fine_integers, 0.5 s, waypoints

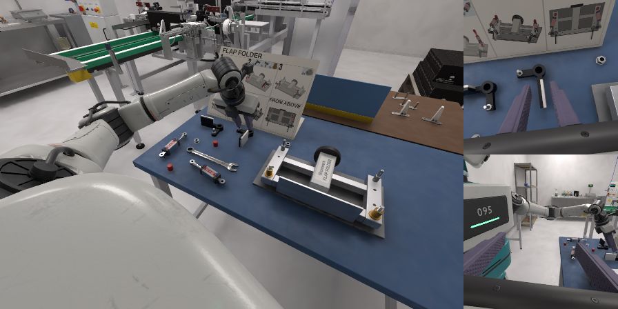R 349 -67 316, -40 91 -11, 91 39 -14, 128. L 567 465 87, 48 17 -86, 33 -94 0, 35. Base. Camera 127 61 481, 50 54 -67, 73 -68 0
34938,-6711,31604,-10501,-13914,-7556,12800,56729,46458,8721,-29098,-4903,-7883,3471,0,0,0

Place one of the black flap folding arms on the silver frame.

34940,-6702,31604,-10500,-13913,-7555,12800,58457,47115,2821,-29124,-4914,-7835,3471,-1,-1,0
